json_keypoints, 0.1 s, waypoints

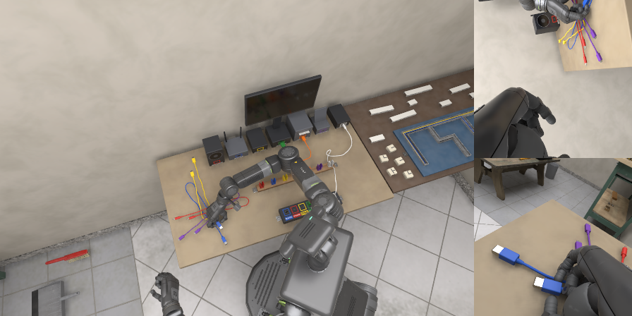R 448 -82 -3, -23 17 -96, 57 82 1, 8, tips 18 33 106, 18 68 107, 6 43 75, -10 40 66, -22 39 60. L 513 270 228, 84 7 -53, -9 100 0, 29, tips 15 -16 125, 15 -77 125, 7 -44 74, -10 -40 66, -21 -39 59. Base. Camera 141 265 1461, 23 -42 -88, -91 -41 -4
{"right": {"points": [476.1, -102.1, 112.4, 440.7, -93.6, -2.7, 456.3, -70.8, -2.6], "thumb": [17.6, 32.9, 106.3], "index": [17.6, 68.1, 106.7], "middle": [5.8, 43.1, 74.5], "ring": [-9.9, 40.0, 66.2], "little": [-21.7, 39.4, 59.9]}, "left": {"points": [411.3, 261.1, 292.0, 510.5, 294.3, 228.3, 514.8, 245.6, 228.4], "thumb": [14.9, -16.3, 124.5], "index": [15.5, -76.8, 125.5], "middle": [6.7, -43.7, 74.3], "ring": [-10.1, -40.1, 66.3], "little": [-21.1, -39.1, 59.4]}, "base": [0.0, 0.0, 0.000]}

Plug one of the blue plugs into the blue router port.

{"right": {"points": [476.2, -102.0, 109.2, 440.4, -94.2, -5.9, 455.5, -71.8, -5.9], "thumb": [18.1, 34.4, 104.4], "index": [18.1, 64.5, 105.7], "middle": [5.8, 43.2, 73.0], "ring": [-9.9, 40.0, 65.1], "little": [-20.5, 39.4, 59.5]}, "left": {"points": [413.1, 261.7, 292.2, 511.8, 294.5, 227.6, 515.9, 246.3, 227.5], "thumb": [15.0, -16.2, 124.5], "middle": [6.6, -44.0, 74.2], "ring": [-10.5, -40.2, 65.8], "little": [-20.8, -39.1, 59.5]}, "base": [-0.2, -0.2, 0.000]}
